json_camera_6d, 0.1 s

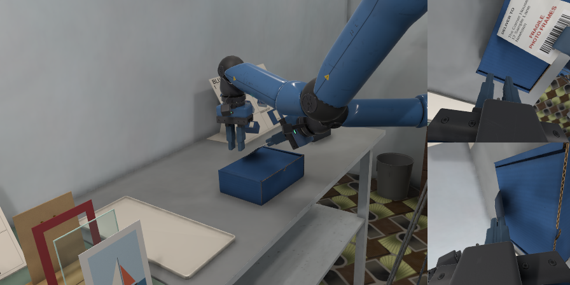R 177 -4 1160, -61 32 72, 43 90 -3, 0. L 67 9 1124, 8 94 33, 88 9 -46, 20. Base. Camera 535, -8 -94 -33
{"right": {"position": [0.177, -0.004, 1.160], "rotation": [0.662, -0.293, 0.689, 0.435, 0.900, -0.035], "gripper": 0.000}, "left": {"position": [0.067, 0.009, 1.124], "rotation": [0.463, -0.329, 0.823, 0.883, 0.088, -0.462], "gripper": 0.020}, "base": [0.000, 0.000, 0.000]}

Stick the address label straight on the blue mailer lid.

{"right": {"position": [0.184, 0.010, 1.160], "rotation": [0.662, -0.293, 0.690, 0.435, 0.900, -0.035], "gripper": 0.000}, "left": {"position": [0.090, 0.006, 1.149], "rotation": [0.531, -0.321, 0.784, 0.844, 0.113, -0.525], "gripper": 0.020}, "base": [0.000, 0.000, 0.000]}
